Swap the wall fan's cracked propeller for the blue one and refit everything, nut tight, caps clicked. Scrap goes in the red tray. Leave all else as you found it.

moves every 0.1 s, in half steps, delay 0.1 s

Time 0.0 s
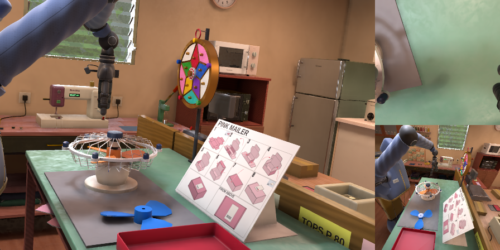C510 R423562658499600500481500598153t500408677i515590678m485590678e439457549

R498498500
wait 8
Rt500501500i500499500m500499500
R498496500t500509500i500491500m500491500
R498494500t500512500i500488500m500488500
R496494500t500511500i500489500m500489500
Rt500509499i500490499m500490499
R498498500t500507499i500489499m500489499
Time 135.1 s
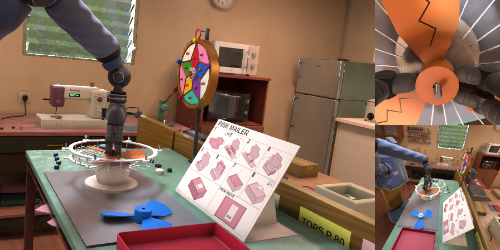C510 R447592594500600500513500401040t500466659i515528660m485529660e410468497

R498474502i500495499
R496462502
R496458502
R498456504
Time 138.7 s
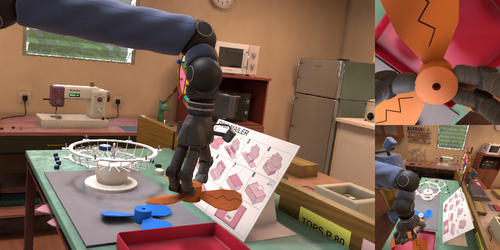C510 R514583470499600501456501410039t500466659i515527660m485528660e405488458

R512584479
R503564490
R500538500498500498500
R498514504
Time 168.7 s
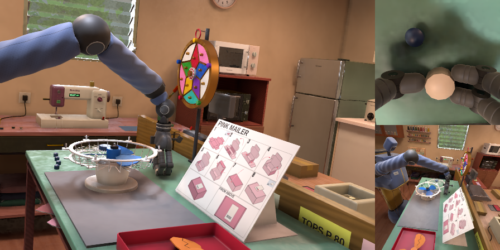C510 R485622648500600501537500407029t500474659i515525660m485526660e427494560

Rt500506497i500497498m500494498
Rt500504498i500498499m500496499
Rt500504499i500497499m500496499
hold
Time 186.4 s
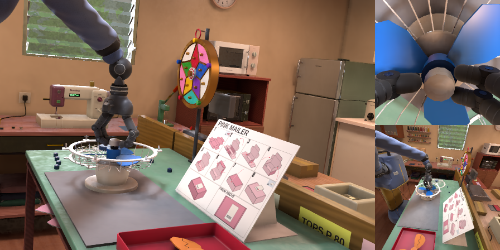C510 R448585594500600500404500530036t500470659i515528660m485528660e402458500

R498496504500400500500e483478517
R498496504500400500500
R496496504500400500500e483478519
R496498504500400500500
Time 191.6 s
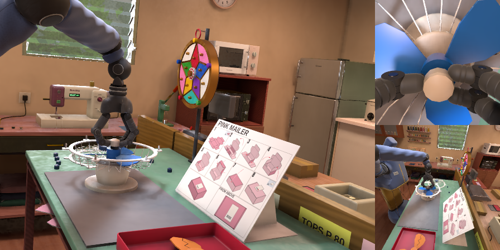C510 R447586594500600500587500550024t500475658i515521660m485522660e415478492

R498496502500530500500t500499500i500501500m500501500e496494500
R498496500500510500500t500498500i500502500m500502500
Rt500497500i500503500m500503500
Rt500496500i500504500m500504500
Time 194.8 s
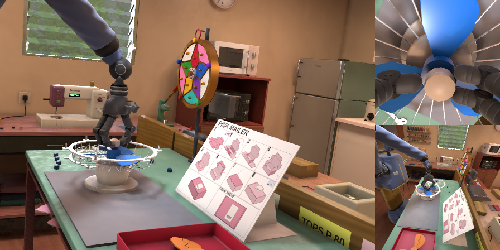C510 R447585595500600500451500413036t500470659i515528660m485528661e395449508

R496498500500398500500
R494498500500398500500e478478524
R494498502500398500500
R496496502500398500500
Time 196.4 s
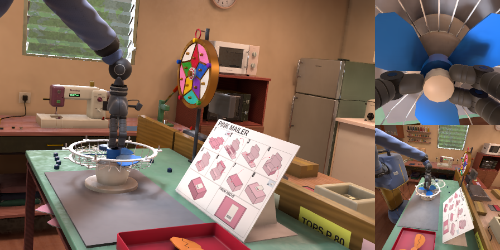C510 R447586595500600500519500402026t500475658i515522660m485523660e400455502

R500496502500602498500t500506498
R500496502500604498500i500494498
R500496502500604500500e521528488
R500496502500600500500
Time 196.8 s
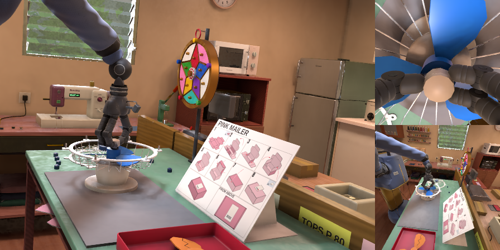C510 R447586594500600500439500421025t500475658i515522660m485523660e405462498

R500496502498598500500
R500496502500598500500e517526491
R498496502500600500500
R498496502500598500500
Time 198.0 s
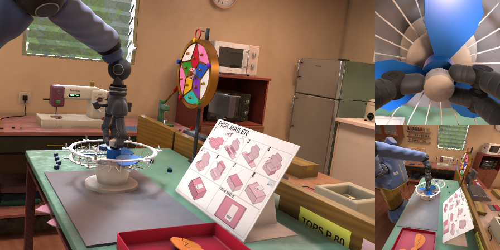C510 R447586594500600500461500592025t500475658i515522660m485522660e413475492

R498496502500598500500e512520495
R498496502500598500500
R498496502500598500500e512520495
R498496502500598500500
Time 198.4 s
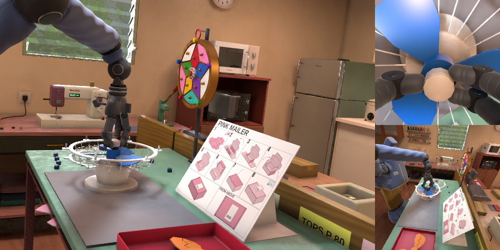C510 R447586594500600500541500591025t500475658i515522660m485522660e416480491

R498496502500598500500e510518495
R498496502500592500500e498498500
R498496502500580500500e481468507
R498496502500558500500t500503499i500497499m500496499e479466508
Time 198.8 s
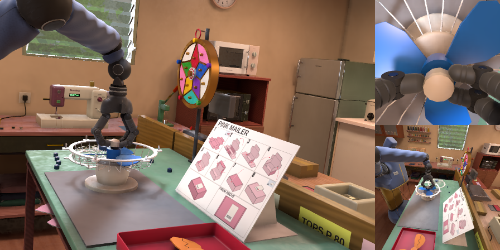C510 R447586594500600500586500551025t500475658i515522660m485522660e417481491

R498496502500532500500t500501500i500500501m500500501e486476505
R498496500500512500500t500499500i500502500m500501500
R498496500500504498500t500497500i500503500m500503500
Rt500496500i500504499m500504499
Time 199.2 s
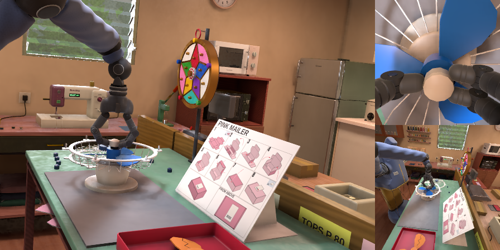C510 R447586594500600500597500525027t500474659i515523661m485524661e414475493

R498498500500500500500t500496500i500504499m500504499
Rt500498500i500504500
hold
R496498502500486500500m500501500
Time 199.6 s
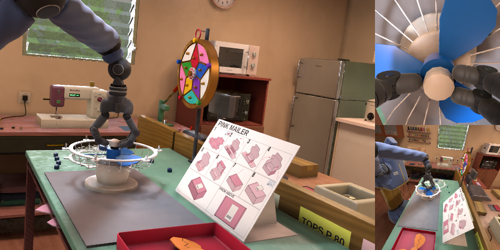C510 R447586594500600500597500524035t500470659i515527660m485528660e414475493

R496498502500462500500e496492502
R498496502500436500500
R498496502500414500500e490484505
R500496500500404500500
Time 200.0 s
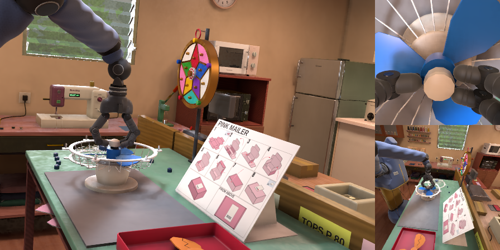C510 R447586594500600500583500555036t500470659i515528660m485528660e412472494

R500496500500402500500e488482505
R500496502500402500500
R498496502500400500500e487480509
R500496502500400500500
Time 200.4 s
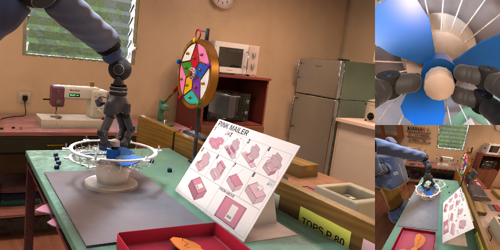C510 R447586594500600500534500594036t500470659i515528660m485528660e410469495

R500496502500400500500e487480509
R500498502500402500500
R498496502500402500500e485480511
R498498502500400500500
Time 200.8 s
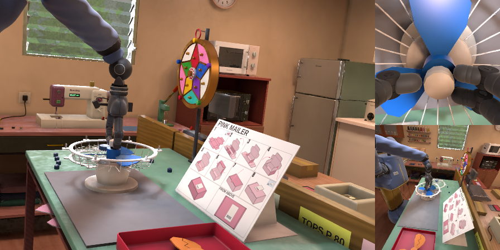C510 R447585594500600500463500593036t500470659i515528660m485528660e407464497

R500496502500402498500e485478515
R500496502500414498500e500496504
R498496504500430500500t500505500i500496500m500496500e512516495
R498498502500456500500t500506500i500495500m500495500
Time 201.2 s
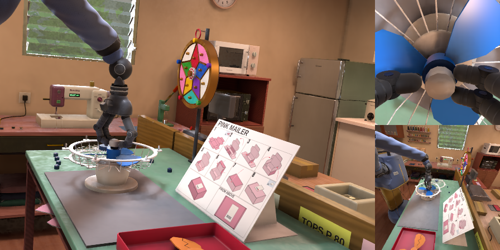C510 R448585594500600500409500541036t500470659i515528660m485528660e405461498

R498498502500482500500i500495500m500495500
R496496502500512500500t500503500i500499500m500499500
R498498502500536500500t500499499i500499499m500499499
R498498500500558500500t500501498i500498498m500497498
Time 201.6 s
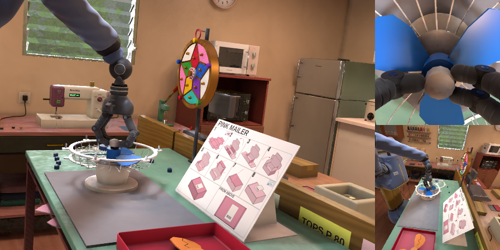C510 R448585594500600500407500536028t500474659i515524661m485525661e406463498

R496498500498572500500
R496498500498570500500i500498499m500497499e512516495
R498496502500554500500i500498499
R498496502500530498500t500502499i500497499m500497499
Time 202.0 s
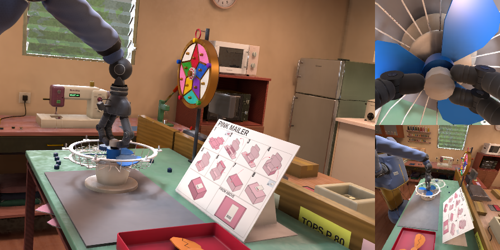C510 R448586594500600500430500571028t500474658i515524660m485524660e408466497

hold
R498496502500502500500t500503499i500496499m500496499
hold
Rt500505499i500496499m500496499
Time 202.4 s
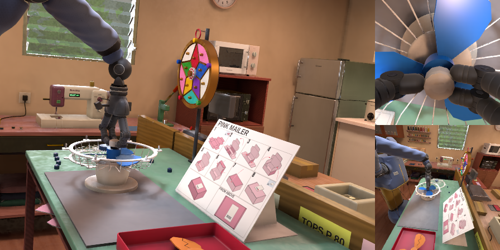C510 R447586594500600500440500580027t500474658i515523660m485524660e408466496

R498500500t500509496i500493497m500493497
R498502502500502500500t500514494i500489495m500488495
R498502502500520500500t500511495i500490496m500490496
R496502502500540500500
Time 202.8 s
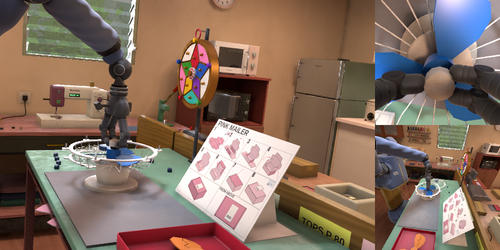C510 R447586594500600500445500584024t500476657i515522659m485522659e409467495

R496500502500550500500t500512494i500489496m500490496e508512497
R498500502498550500500t500514493i500488495m500488495
R498500502498532500500t500515492i500487494m500487494
R498500502500512500500
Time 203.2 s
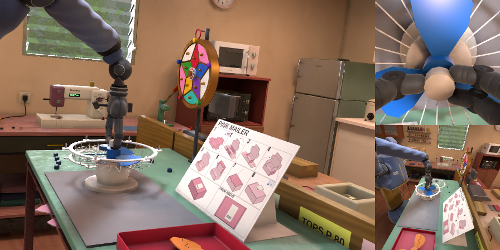C510 R447586594500600500474500596023t500476657i515522659m485522659e410469495

Ri500487495
hold
R498500502498504500500
R498500502498520500500
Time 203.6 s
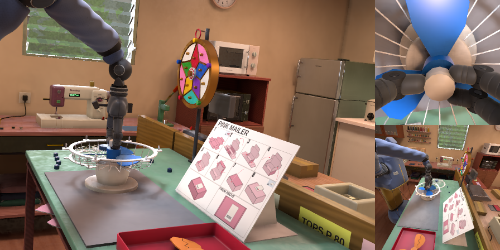C510 R447586594500600501475499597023t500477657i515522659m485522659e410469494

R496500502498538498500
R496500502500550498500e508512497
R496500502500550500500
R498500502500532500500
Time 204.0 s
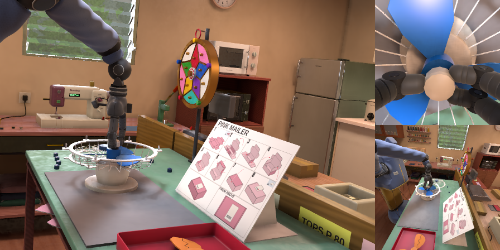C510 R447586594500600501503499600023t500477657i515522659m485522659e411471494

R498500502498512500500
hold
hold
R498500502500520500500
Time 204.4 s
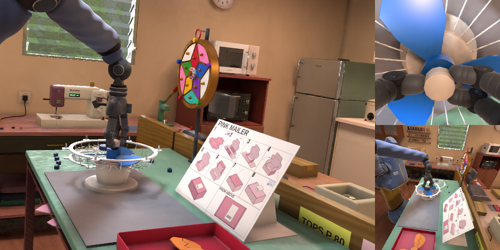C510 R447586594500600500513500599023t500477657i515522659m485522659e411471494

R496500502500542500500
R496500502500552500500e506512498
R498500502498550500500
R498500502498532500500
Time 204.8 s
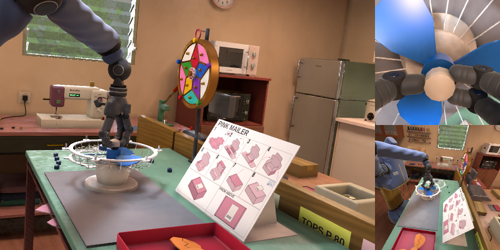C510 R447586594500600501540499591023t500477657i515522659m485522659e412473493

hold
R498500502
hold
R498500502500504500500
R498500502500520500500
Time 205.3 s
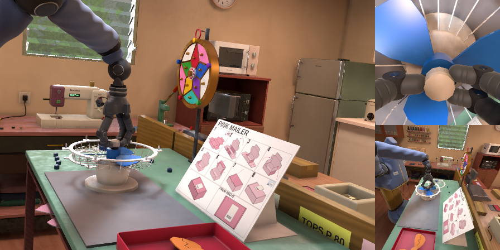C510 R447586594500600500549500587023t500477657i515522659m485522659e413474493

R498500502498538500500
R498500504498550500500e502498506
R498500504500550500500e489480509
R498500502500532500500
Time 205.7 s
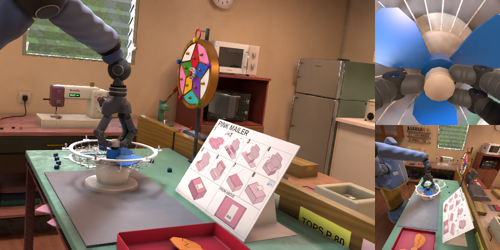C510 R447586594500600500568500573023t500476657i515522659m485521659e413474493

hold
R498500502
hold
R498498502498506500500
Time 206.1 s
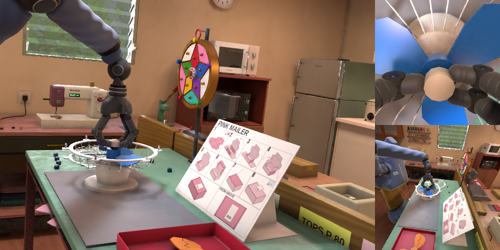C510 R447586594500600501578499563023t500476657i515522659m485522659e412472493

R498498502498522500500e504502502
R498500504500540500500
R498500504500550500500e508512499
R498498502500550500500
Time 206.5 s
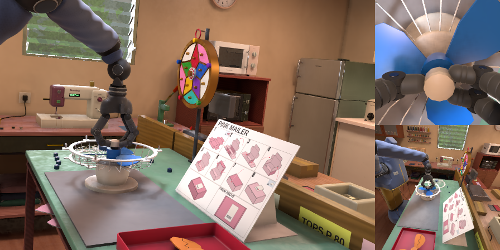C510 R447586594500600500586499551023t500476657i515521659m485522659e412472493

R498498502500534500500
hold
R498498502
hold
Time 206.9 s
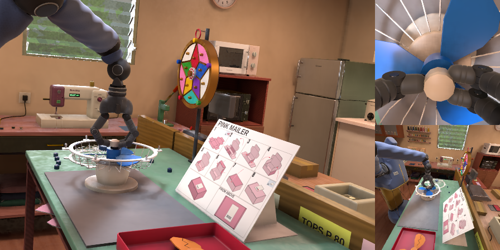C510 R447586594500600501595499531023t500476657i515521659m485522659e413474492

R498498502498506502500t500511495i500491496m500491496
Rt500504499i500497499m500497499
Rt500499500i500501500m500501500
Rt500498500i500502500m500502500
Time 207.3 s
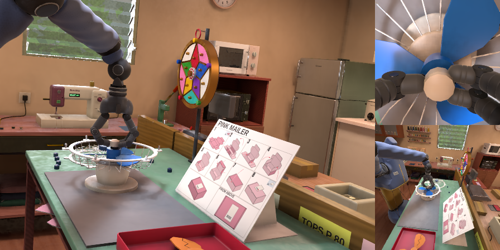C510 R447586594500600500595500531024t500476657i515521659m485522659e413474493

R498500502t500497500i500503500m500503500
Rt500497500i500504500m500503500
Rt500497500
Rt500499500i500505501m500502500
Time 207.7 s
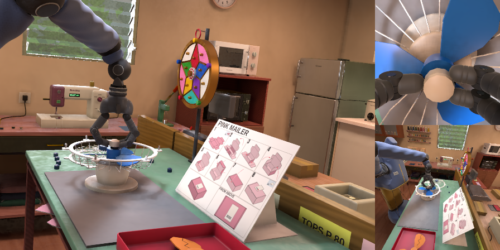C510 R447586594500600500596500529029t500473658i515523658m485525659e413474493

hold
Ri500501500
R496496502500496500500t500499500i500501500
R498496502500476500500t500499501i500501501m500501501
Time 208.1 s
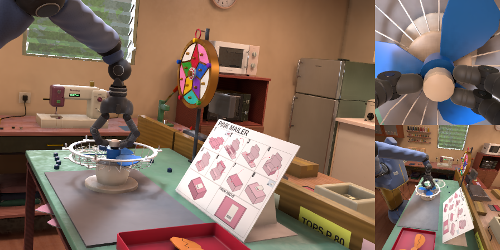C510 R447586594500600500596500528033t500472658i515527659m485527659e413474493

R498496502500452500500e494490504
R498498500500428500500
R498496500500410500500e488482505
R498496500500402500500m500501500
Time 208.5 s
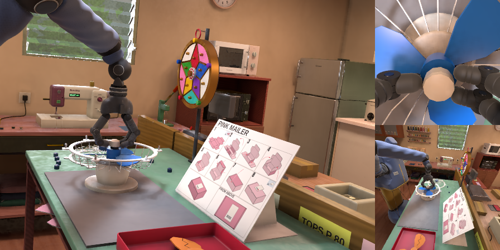C510 R447586594500600500582500558035t500470658i515528660m485527660e412472494

R500494502500402500500e487480507
R500496502500402500500
R500494502500400498500e487480509
R498496502500400500500
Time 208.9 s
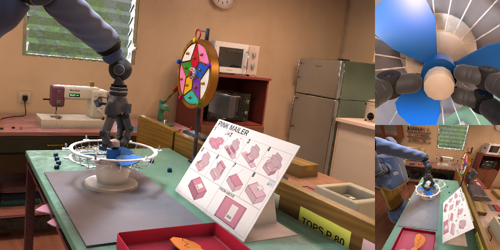C510 R447586594500600500524500597035t500470659i515528660m485528660e409467495

R500494500500402500500e485478511
R500496502500410500500
R498496502500424500500
R498496502500448500500
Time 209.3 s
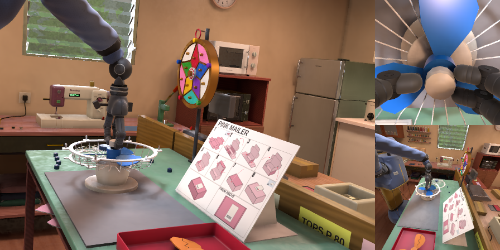C510 R447585594500600500454500589036t500470659i515528660m485528660e405462498

R500496502500474500500t500501500i500499500m500499500e496494506
R498498502500490498500t500505500i500495500m500495500
hold
Rt500504500i500495500m500495500
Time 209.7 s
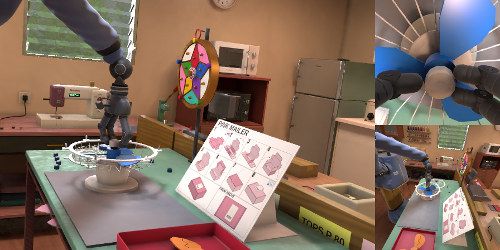C510 R448585594500600500433500574031t500473659i515526660m485526660e404460498

Rt500498500i500499500m500495500
Rt500502498i500497498m500497498
Rt500509495i500491496m500492496
Rt500516492i500487494m500488494
Rt500516492i500486494m500487494
